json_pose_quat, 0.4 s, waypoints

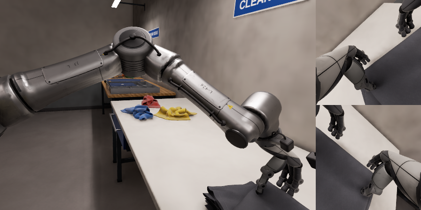R 771 -137 893, -13 -1 -99, 99 8 -13, 71, tips 11 6 133, 25 94 135, 6 94 135, -11 94 131. L 782 46 894, -13 1 -99, -99 9 13, 72, tips 11 -6 134, 25 -94 135, 7 -93 136, -11 -94 131. Base. Camera 333 -256 1227, 33 91 -24, 94 -33 3
{"right": {"position": [0.771, -0.137, 0.893], "rotation": [0.044, -0.675, -0.735, 0.049], "gripper": 0.071, "thumb": [0.011, 0.006, 0.133], "index": [0.025, 0.094, 0.135], "middle": [0.006, 0.094, 0.135], "ring": [-0.011, 0.094, 0.131]}, "left": {"position": [0.782, 0.046, 0.894], "rotation": [0.043, 0.674, -0.736, -0.049], "gripper": 0.072, "thumb": [0.011, -0.006, 0.134], "index": [0.025, -0.094, 0.135], "middle": [0.007, -0.093, 0.136], "ring": [-0.011, -0.094, 0.131]}, "base": [0.000, 0.000, 0.000]}

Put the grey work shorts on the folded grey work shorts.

{"right": {"position": [0.811, -0.133, 0.904], "rotation": [0.027, -0.676, -0.736, 0.029], "gripper": 0.070, "thumb": [0.012, 0.008, 0.134], "middle": [0.006, 0.093, 0.135]}, "left": {"position": [0.822, 0.049, 0.905], "rotation": [0.025, 0.675, -0.737, -0.029], "gripper": 0.071, "thumb": [0.011, -0.008, 0.134], "middle": [0.007, -0.094, 0.136]}}
